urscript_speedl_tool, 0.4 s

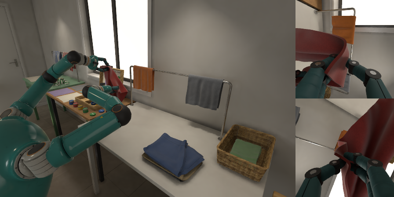R -211 332 1033, 48 21 85, -83 41 37, 0, tips 0 -5 141, 12 6 144, -12 6 144. L -272 191 1088, 60 34 72, 23 -94 25, 0, tips 0 5 146, 12 -4 147, -12 -4 147. Base. Camera 695, 0 36 93, 100 0 0

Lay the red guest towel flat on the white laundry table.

speedl(in_tool([0.011, -0.077, -0.026, 0.02, 0.15, -0.56]), a=5) # right
rq_move(255) # right
set_thumb([0.000, 0.000, 0.000]) # right
set_index([0.000, 0.000, 0.000]) # right
set_middle([0.000, 0.000, 0.000]) # right
speedl(in_tool([-0.001, -0.019, 0.004, 0.05, 0.00, 0.00]), a=5) # left
rq_move(255) # left
set_thumb([0.000, 0.000, 0.000]) # left
set_index([0.000, 0.000, 0.000]) # left
set_middle([0.000, 0.000, 0.000]) # left
set_base([0.000, 0.000, 0.000])
